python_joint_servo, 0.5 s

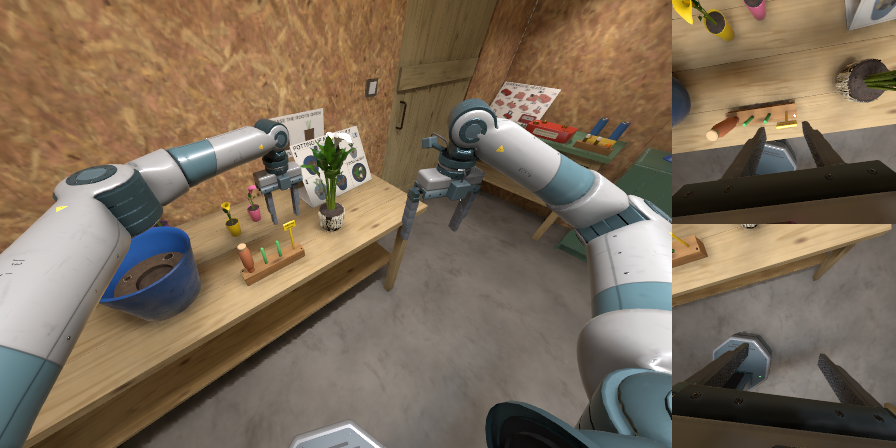R joints 71 59 -49 122 -86 115 -120, 490 -352 282, 0 0 -100, 0 -100 0, 128. L joints 91 7 -90 60 -89 91 -103, 728 8 206, -1 1 -100, 39 -92 -1, 67. Torso joints 723. Base. Camera 138 -22 675, 73 -17 -67, -23 -97 0
right.servo_j([1.231, 1.035, -0.861, 2.123, -1.504, 2.012, -2.101])
right.gripper.move(0.128)
left.servo_j([1.583, 0.122, -1.565, 1.055, -1.562, 1.593, -1.805])
left.gripper.move(0.067)
torso.move(0.723)
base.move(0.000, 0.000, 0.000)

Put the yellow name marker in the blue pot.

right.servo_j([1.231, 1.036, -0.861, 2.123, -1.503, 2.011, -2.101])
left.servo_j([1.517, 0.110, -1.592, 1.042, -1.610, 1.518, -1.792])
